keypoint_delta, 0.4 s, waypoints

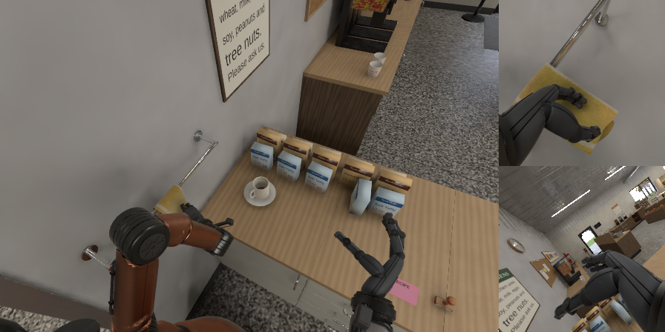R 187 447 198, -29 -5 96, 95 -10 28, 81, tips 13 -10 103, 18 89 104, 3 90 105, -11 90 102. L -274 843 443, -46 80 38, 56 59 -58, 45, tips 12 -10 104, 20 -68 105, 5 -68 105, -8 -33 56. Camera 1147, -5 78 62, 100 6 0

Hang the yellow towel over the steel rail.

R500500500 L503499499497498502502504497t501500500i500500500m500500500r500500500
